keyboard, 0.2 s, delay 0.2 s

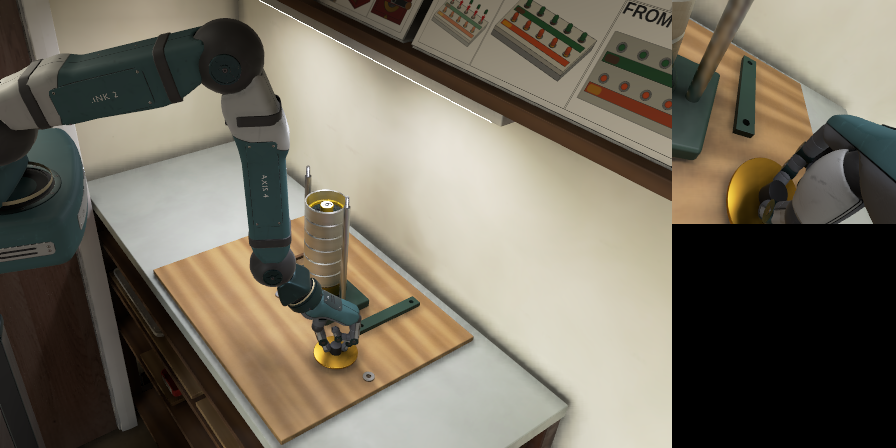R 31 891 884, 0 100 0, 100 0 7, 7, tips 15 30 124, 16 61 125, 7 43 72. Base. Camera 928, 2 57 82, 100 -3 0

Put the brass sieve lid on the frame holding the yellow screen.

> a7 r39 w9 q1 x7 middle 0 0 -2
